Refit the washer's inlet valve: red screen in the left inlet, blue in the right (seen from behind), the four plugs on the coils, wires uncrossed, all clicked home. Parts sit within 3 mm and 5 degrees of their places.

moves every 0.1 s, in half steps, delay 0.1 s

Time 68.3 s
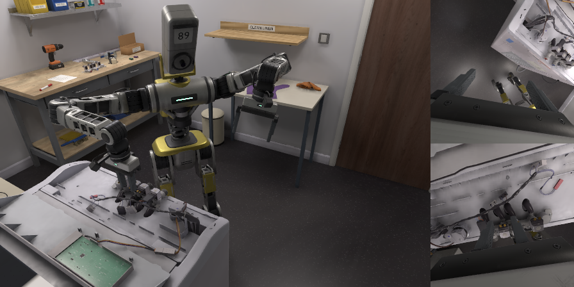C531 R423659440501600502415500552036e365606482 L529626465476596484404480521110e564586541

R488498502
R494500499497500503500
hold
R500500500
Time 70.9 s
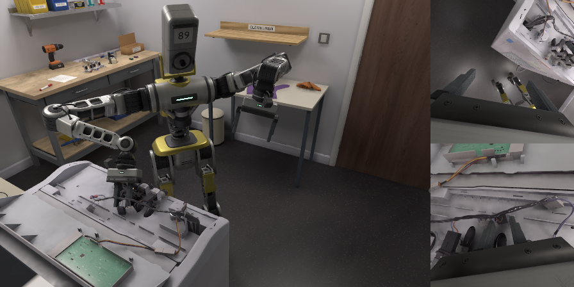C531 R416677435495573432401507515031e352617491 L529626465477596484404480521110e564586541

R500504487
hold
R500500500
R497500500500500500485
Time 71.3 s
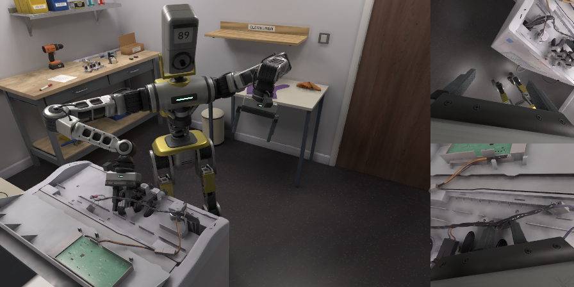C531 R416678432495573432401507515031e353617490 L529626465477596484404480521110e564586541

hold
R500500500
hold
hold
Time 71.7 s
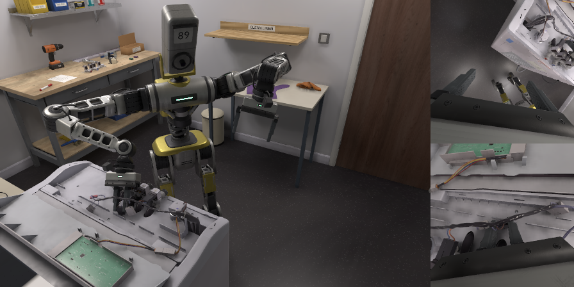C531 R415678432495573432401507515023e353617491 L529626465477596484404480521110e564586541

R500500500500500500493
hold
R500500500500500500504
hold
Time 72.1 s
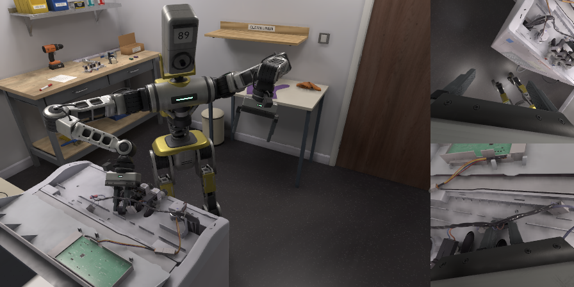C531 R415678432495573432401507515023e353617491 L529626465477596484404480521110e564586541

hold
hold
hold
hold
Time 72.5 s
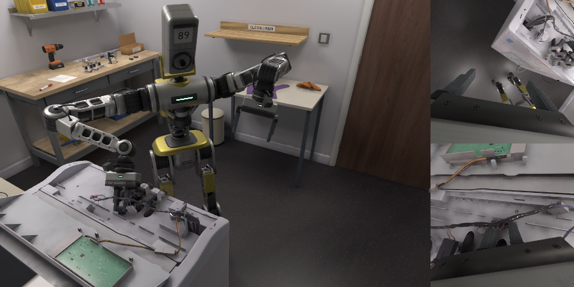C531 R415678432495573432401507515023e353617491 L529626465477596484404480521110e564586541

R500498503510502497500
R499496506521504494500
R500496510528506490500
R500496513532506489500
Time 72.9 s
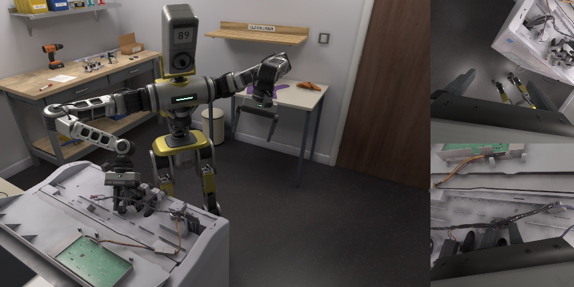C531 R415678432495578438402508517023e352616491 L529626465477596484404480521110e564586541

R500494513535506489500
R502494512535506489500
R503492513536506487500
R501492514536508487500
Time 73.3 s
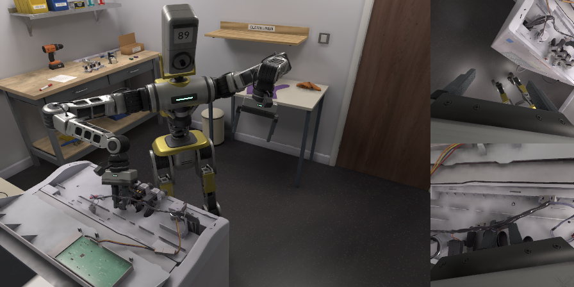C531 R415677435500591459403510523023e353614491 L529626465477596484404480521110e564586541

R501492514535508489500
R503494513535506489500e514484489
R502494512535506489500e514486489
R502492512535508489500
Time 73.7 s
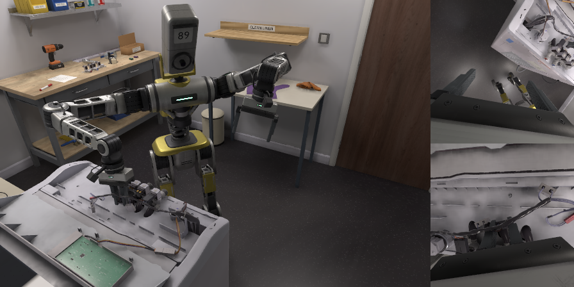C531 R416675438507598484406511531023e354612489 L529626465477596484404480521110e564586541

R503494513537508488500
R502494512536506487500
R502494512534506488500
R502494512535506489500
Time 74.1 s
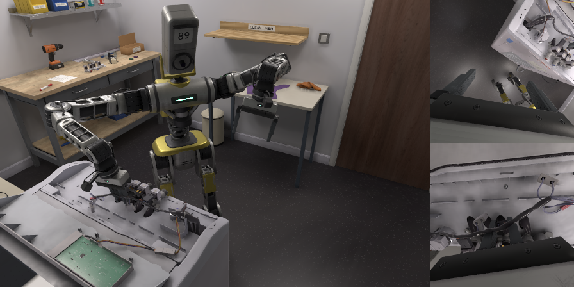C531 R416674440515598510408510539023e358612486 L529626465477596484404480521110e564586541

R502494512535508489500
R503494510535508489500
R503492510534506488500
R502492509534506488500
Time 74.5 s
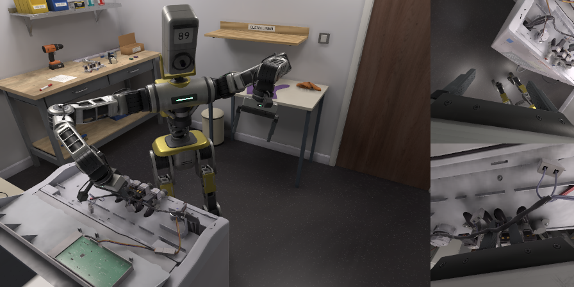C531 R417672443524591533411507546023e362613482 L529626465477596484404480521110e564586541

R502492509535508489500
R502492509534508491500
R502494509527506491500
R501496507518504493500
